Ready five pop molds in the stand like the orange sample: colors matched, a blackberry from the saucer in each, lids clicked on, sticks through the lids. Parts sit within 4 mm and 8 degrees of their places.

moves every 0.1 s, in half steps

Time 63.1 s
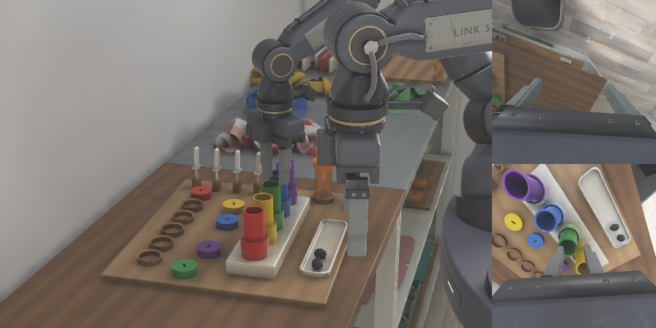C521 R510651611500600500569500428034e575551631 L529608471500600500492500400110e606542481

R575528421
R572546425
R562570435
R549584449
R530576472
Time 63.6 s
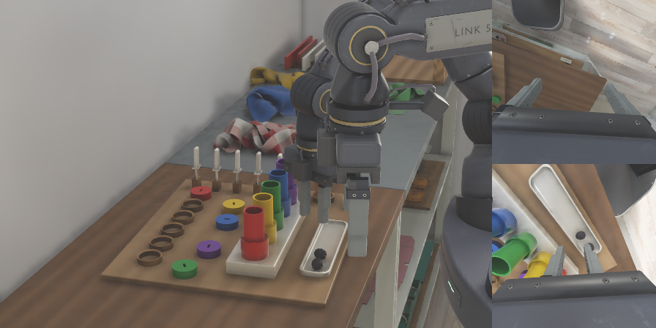C521 R528665591500600500569500428034e573550623 L529608471500600500492500400110e606542481

R515554487
R505528497
hold
hold
hold
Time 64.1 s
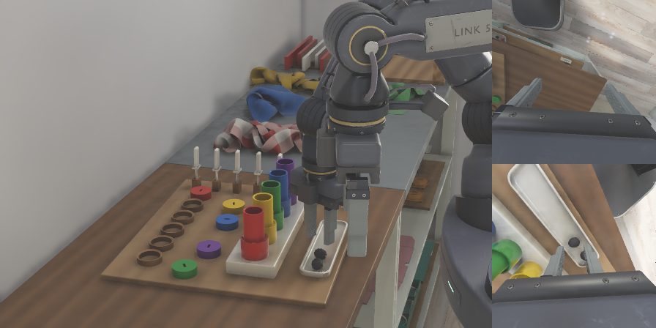C521 R530672590500600500569500428034e568552620 L529608471500600500492500400110e606542481

R501510502
R502522503
R504532502
R503532501500500500497
R503526501500500500496
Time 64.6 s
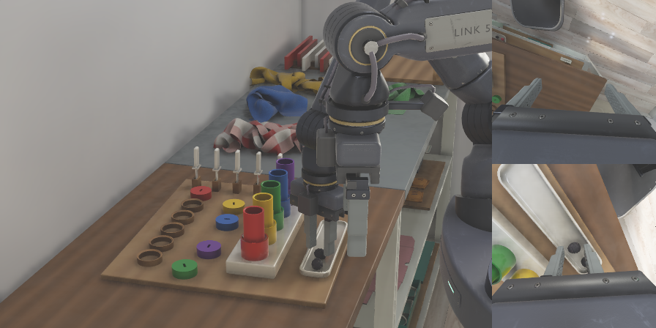C521 R530679590500600500569500428034e564555618 L529608471500600500492500400110e606542481

R501514502
hold
R503500501500500500497
hold
R503500501500500500497
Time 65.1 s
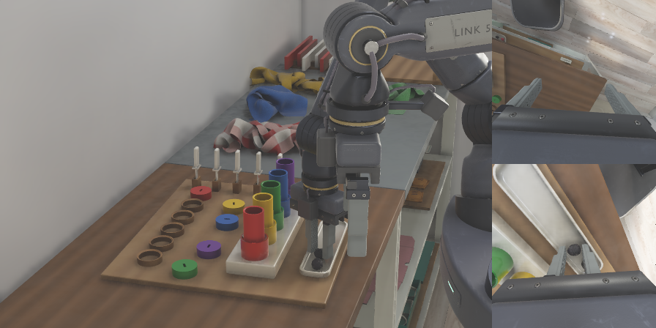C521 R530680590500600500569500428024e563556618 L529608471500600500492500400110e606542481

hold
R501498502498500501497
hold
hold
hold
R503484501
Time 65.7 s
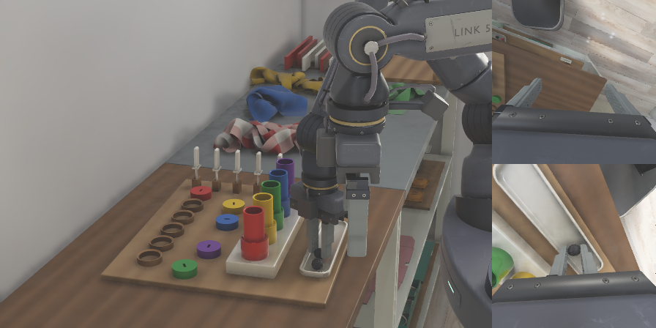C521 R530680590500600499569500428022e563556618 L529608471500600500492500400110e606542481

R501464502500502500500
R497436502500508500500
R489414504500514500500
R474402510501516502500
R460404515500516500500
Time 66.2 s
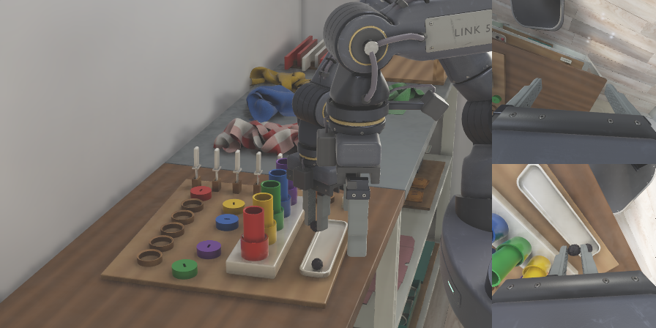C521 R527663591500600500563500423022e573550623 L529608471500600500492500400110e606542481

R445414520500516500500
R431430525500518500500
R419448527500518500500
R417468528500516500500
R437494522500512500500
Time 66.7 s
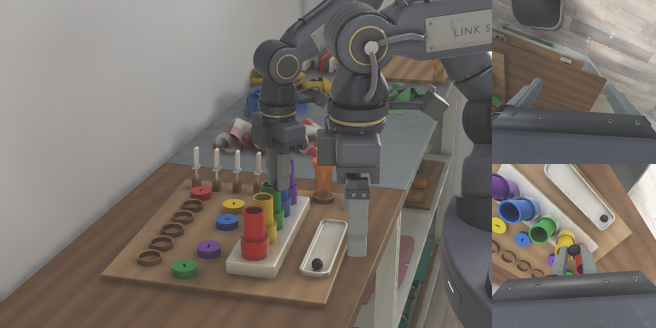C521 R511648596500600500552500415022e572551624 L529608471500600500492500400110e606542481

R462510514
R486512508500504500500
R498504504
R501500502501500502500
hold
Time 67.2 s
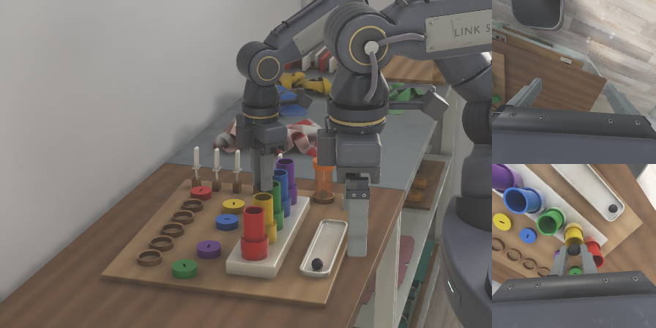C521 R504649598500600500548500412022e568553624 L529608471500600500492500400110e606542481

hold
R503506501
R504514500
R504520500
R503516501500500500511
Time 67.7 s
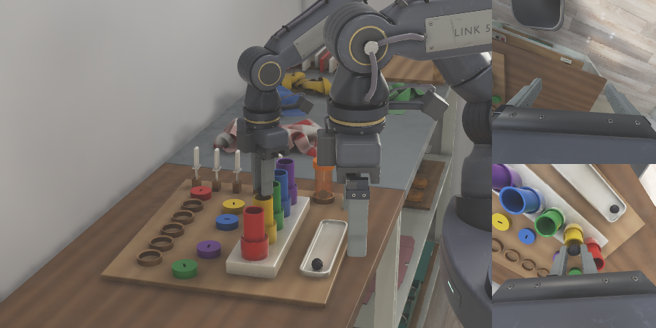C521 R504651598500600500548500412022e567553623 L529608471500600500492500400110e606542481

R501510502
hold
hold
hold
R503498501
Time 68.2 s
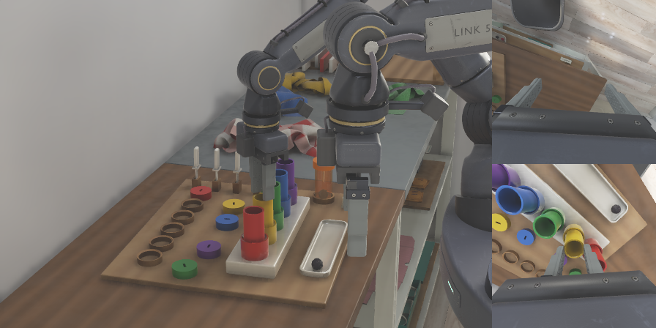C521 R504653598500600500548500412033e567554623 L529608471500600500492500400110e606542481

hold
hold
hold
hold
hold
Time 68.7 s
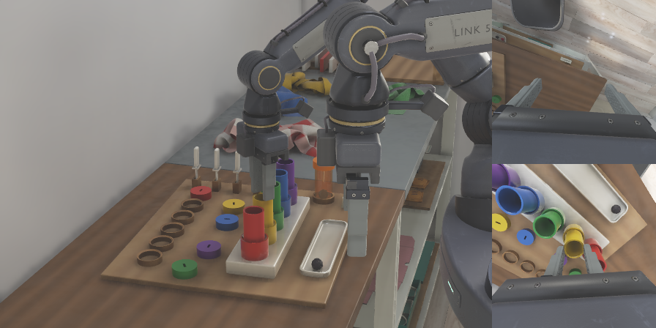C521 R504653598500600500548500412033e567554623 L529608471500600500492500400110e606542481

hold
R510490494
R522482485
R548488466
R570504449
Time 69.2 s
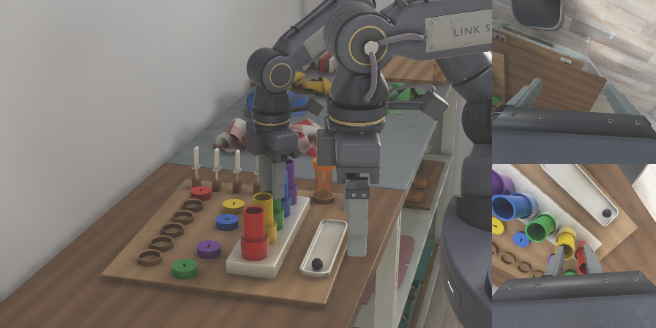C521 R508651595500600500548500412033e570552623 L529608471500600500492500400110e606542481

R584528437
R582548438
R566570451
R552584462
R531574478
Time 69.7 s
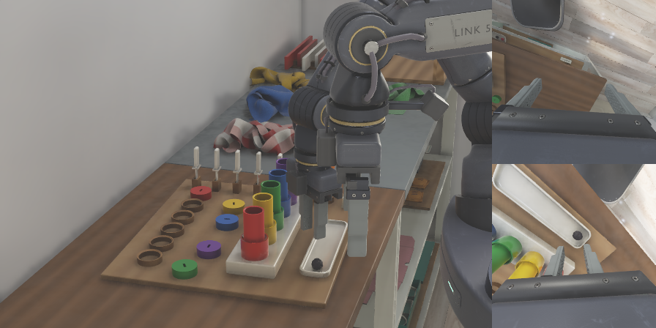C521 R527667581500600500548500412033e570551615 L529608471500600500492500400110e606542481

R517554490
R506528499
R503510501
hold
hold
R501510502
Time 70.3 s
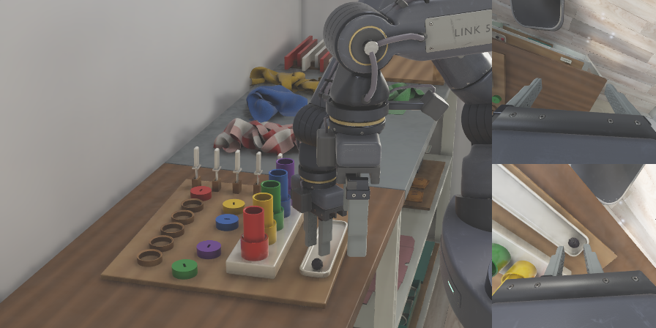C521 R528672580500600500548500412033e566553612 L529608471500600500492500400110e606542481

R501522502
R502532503
R501532502500500500497
R503524501500500500496
R503512501
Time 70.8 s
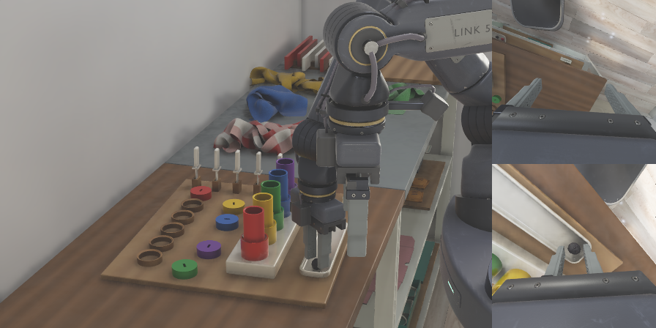C521 R528679580500600500548500412029e562556610 L529608471500600500492500400110e606542481

R503504501498500501497
hold
R501500502500500500497
hold
R501498502500500500497
